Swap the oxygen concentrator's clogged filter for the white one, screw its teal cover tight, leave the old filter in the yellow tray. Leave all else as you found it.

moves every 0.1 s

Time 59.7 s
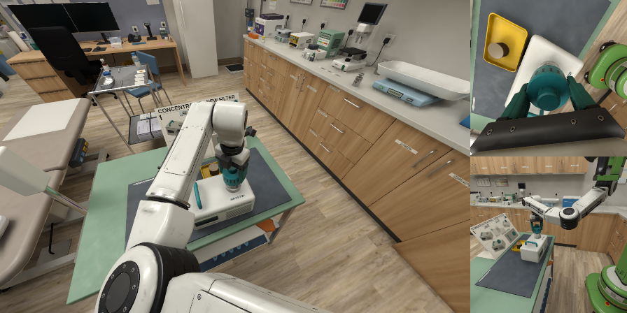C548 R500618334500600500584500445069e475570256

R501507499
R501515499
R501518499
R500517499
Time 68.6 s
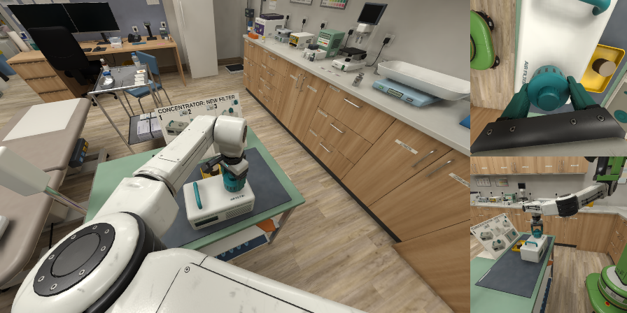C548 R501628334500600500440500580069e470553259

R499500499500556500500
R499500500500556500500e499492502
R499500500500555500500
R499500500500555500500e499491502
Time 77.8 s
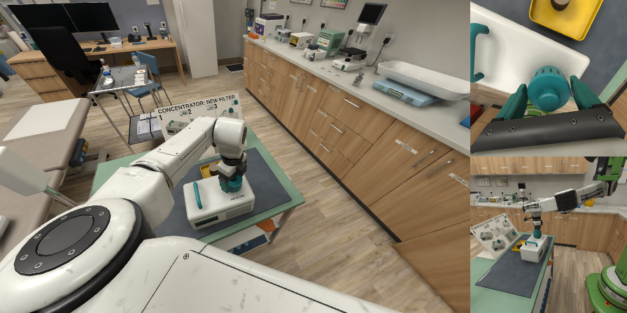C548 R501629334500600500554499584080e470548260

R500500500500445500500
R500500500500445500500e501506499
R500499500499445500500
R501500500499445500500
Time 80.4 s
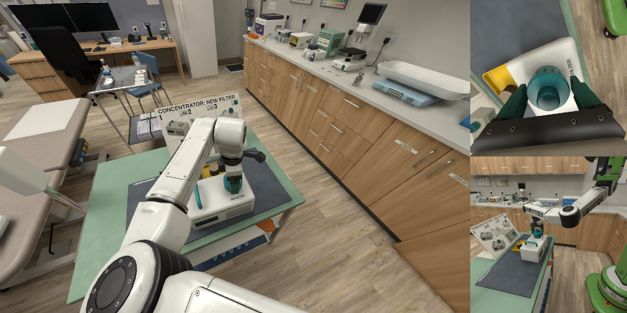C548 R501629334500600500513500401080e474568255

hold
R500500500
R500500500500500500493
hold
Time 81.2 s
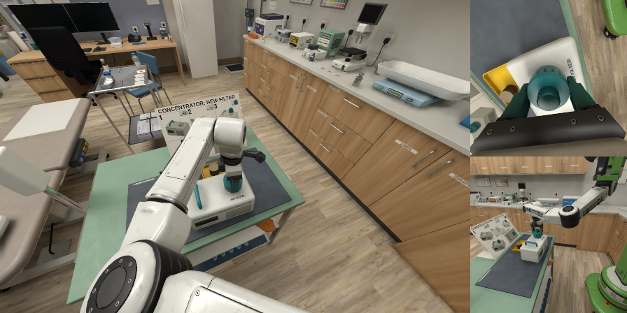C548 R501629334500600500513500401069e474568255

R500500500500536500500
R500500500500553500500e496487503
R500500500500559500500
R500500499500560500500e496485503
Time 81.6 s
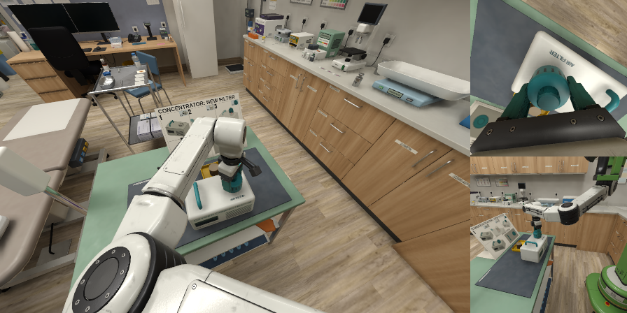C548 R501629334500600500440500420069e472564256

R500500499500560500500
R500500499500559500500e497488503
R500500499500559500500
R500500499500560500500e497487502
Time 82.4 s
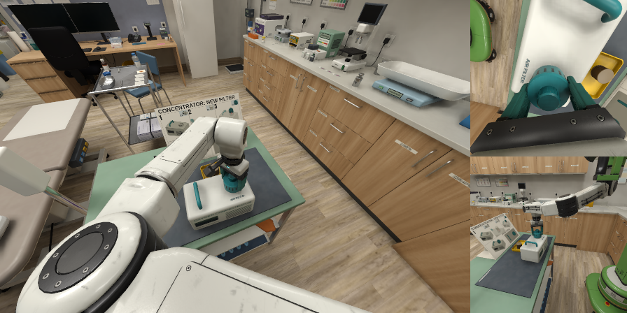C548 R501629334500600500431500572069e470554259

R499500499500560500500
R499500499500559500500e499490503
R499500499500559500500
R499500500500559500500
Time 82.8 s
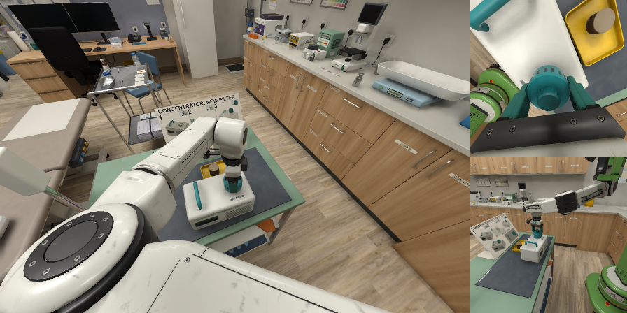C548 R501629334500600500511500599069e470550260

R499500500499559500500e499492502
R499500500500556500500
R499500500500549500500
R499500500500539500500e500495502
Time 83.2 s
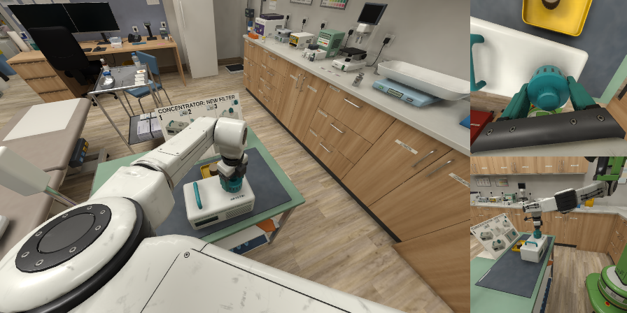C548 R501629334500600500576500565069e470548260

R499500500500530500500
R499500500500524500500
R499500500500519500500
R499500500500513500500
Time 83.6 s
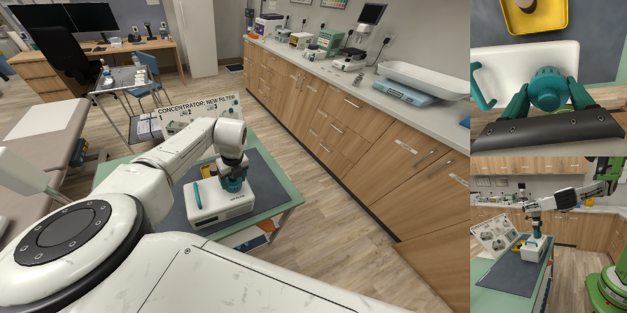C548 R501629334501600500592500540069e470547261

R500500499500508501504
hold
hold
hold
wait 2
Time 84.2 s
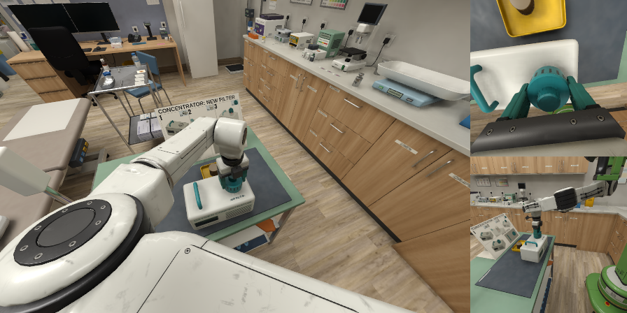C548 R501629334500600500593500537069e470547261

R500500499500503500521
hold
hold
R500499500
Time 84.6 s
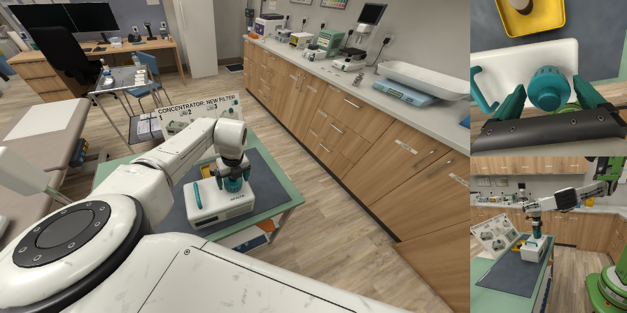C548 R501630334500600500594500535090e470547261

R500492500
R500479500
R501463499502497501500e496493490
R503450496506493503500e494501479
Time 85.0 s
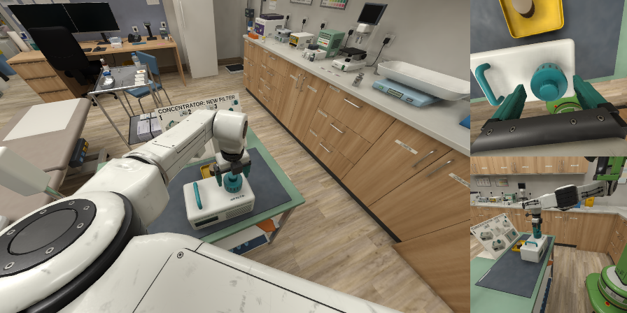C548 R501621334500600501593500536090e469544259

R507449487511489505500e494509470
R513457476515485507500e493504463
R516469471514485506500e494498466
R516480473510490504500e497501475
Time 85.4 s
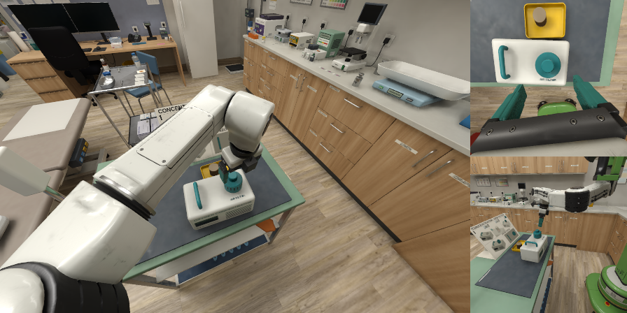C548 R505603325490598519585498553090e466545245

R511490481505495502500e499507484
R505496491
R501499498500499500500
R500500500
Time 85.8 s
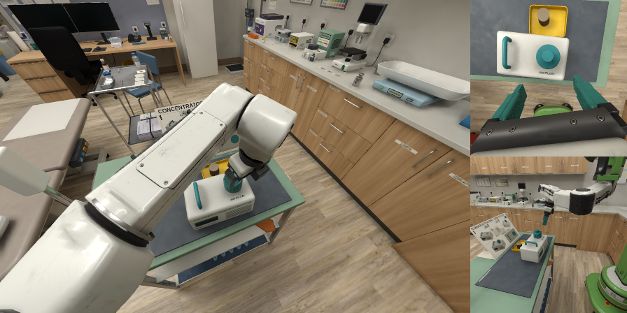C548 R508600320487596523582497557090e465547241

hold
hold
hold
hold
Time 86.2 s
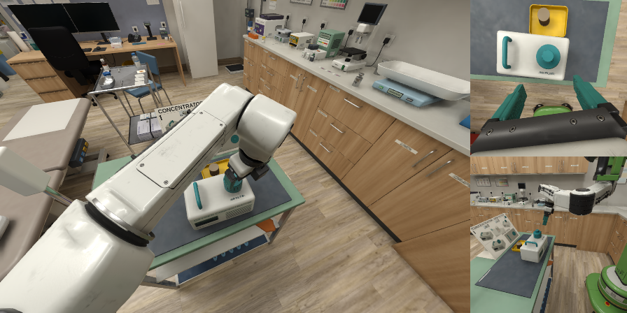C548 R508600320487596523582497557090e465547241

hold
hold
hold
hold
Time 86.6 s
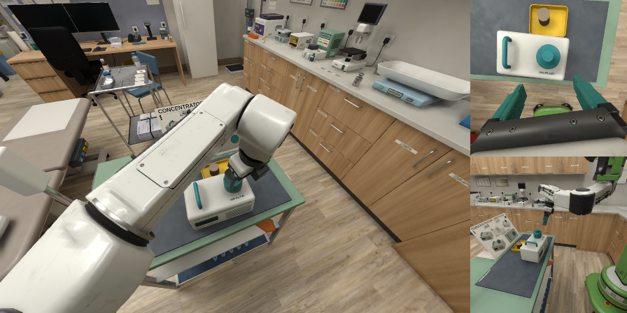C548 R508600320487596523582497557090e465547241

done
